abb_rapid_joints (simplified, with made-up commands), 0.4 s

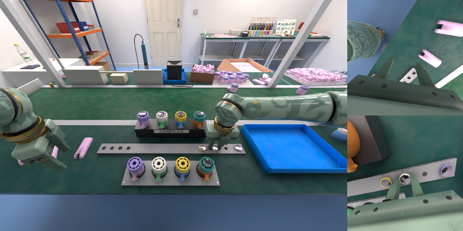R joints 114 40 -110 109 -115 88 -138, 510 -176 24, -1 0 -100, 0 -100 0, 28. L joints 76 80 -53 128 132 -122 -157, 418 358 104, 0 0 -100, 91 42 0, 60. Torso joints 169. Base. Head 0 42. Camera 231 0 456, 74 0 -67, 0 -100 0
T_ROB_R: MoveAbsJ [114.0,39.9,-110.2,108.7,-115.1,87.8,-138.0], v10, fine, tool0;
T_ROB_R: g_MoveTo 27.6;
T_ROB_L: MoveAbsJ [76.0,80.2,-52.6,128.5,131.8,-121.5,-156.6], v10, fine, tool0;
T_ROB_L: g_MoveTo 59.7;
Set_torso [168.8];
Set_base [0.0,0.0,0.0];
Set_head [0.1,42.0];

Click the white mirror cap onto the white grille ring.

T_ROB_R: MoveAbsJ [118.3,38.3,-107.9,110.5,-112.3,92.1,-137.3], v150, fine, tool0;
T_ROB_R: g_MoveTo 0.0;
T_ROB_L: MoveAbsJ [75.9,80.3,-52.6,128.4,131.8,-121.4,-156.8], v10, fine, tool0;
Set_base [0.0,0.2,0.0];
Set_head [0.2,42.0];
